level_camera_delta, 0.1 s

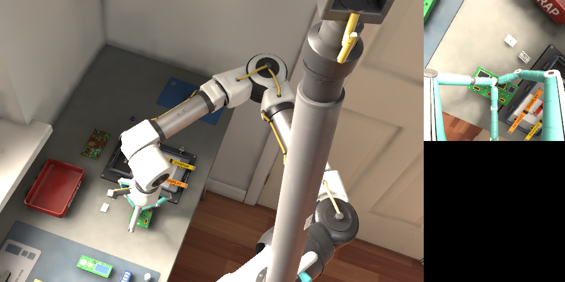R -63 1249 579, -13 99 8, 22 -5 97, 12, tips 0 -10 165, 11 7 167, -12 6 167. Camera 2037, 10 83 55, 99 -11 0

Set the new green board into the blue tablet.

R488484536500502501488t500504498i493496495m507496496
